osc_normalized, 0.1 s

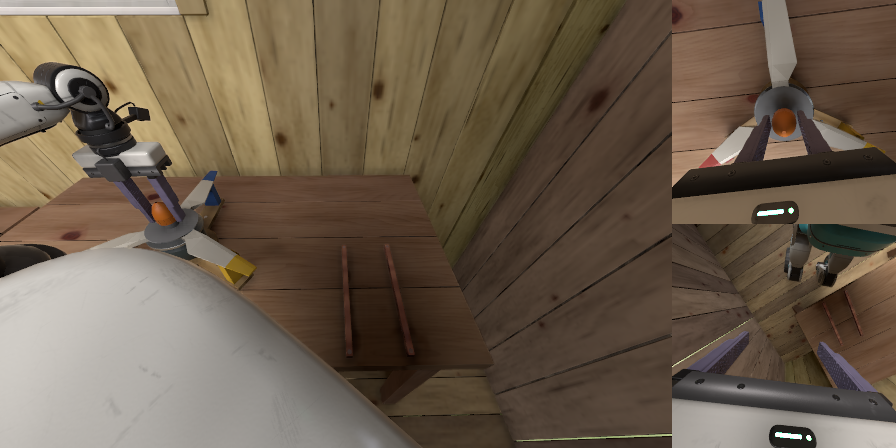R 404 -175 408, 0 0 -100, 0 100 0, 128. L 201 593 125, 0 0 -100, 65 -76 0, 50. Base. Head 37 45. Camera 135 49 478, 56 43 -71, 60 -80 0

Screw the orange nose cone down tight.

[0.000, 0.000, 0.000, 0.000, 0.000, 0.000, -1.00, -0.002, 0.006, -0.005, -0.002, -0.001, 0.297, 0.29, 0.000, 0.000, 0.000, 0.000, 0.000]
